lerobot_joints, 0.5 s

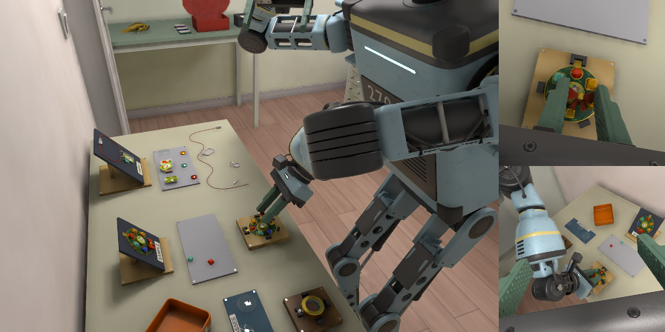R joints 91 48 -22 141 -85 83 31, 350 -124 1253, 43 73 -53, 85 -52 -2, 110. L joints 111 2 -125 118 38 -84 -47, 405 5 854, 64 1 -76, 2 -100 1, 27. Torso joints 456. Camera 625 614 1429, -24 -79 -56, -96 29 0
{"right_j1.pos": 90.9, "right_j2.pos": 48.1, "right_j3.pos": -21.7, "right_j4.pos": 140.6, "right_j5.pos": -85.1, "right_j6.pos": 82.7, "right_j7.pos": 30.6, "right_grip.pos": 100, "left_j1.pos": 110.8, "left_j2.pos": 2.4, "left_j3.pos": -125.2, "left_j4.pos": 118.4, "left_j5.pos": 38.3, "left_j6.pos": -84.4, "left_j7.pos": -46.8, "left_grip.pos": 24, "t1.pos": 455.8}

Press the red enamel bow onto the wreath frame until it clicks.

{"right_j1.pos": 91.0, "right_j2.pos": 48.0, "right_j3.pos": -21.7, "right_j4.pos": 140.6, "right_j5.pos": -85.1, "right_j6.pos": 82.7, "right_j7.pos": 30.6, "right_grip.pos": 100, "left_j1.pos": 108.9, "left_j2.pos": 1.6, "left_j3.pos": -126.0, "left_j4.pos": 120.1, "left_j5.pos": 37.2, "left_j6.pos": -87.6, "left_j7.pos": -43.4, "left_grip.pos": 0, "t1.pos": 455.8}
